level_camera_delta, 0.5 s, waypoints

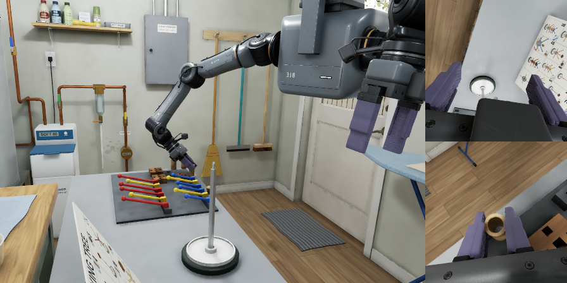R -78 497 1461, 72 68 -13, -18 0 -98, 26. L 262 117 486, -16 99 -1, -84 -14 -53, 94. Base. Camera 550, 1 24 97, 100 -4 0

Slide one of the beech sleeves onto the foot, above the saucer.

R495446473481477512474 L500500500 B500500500
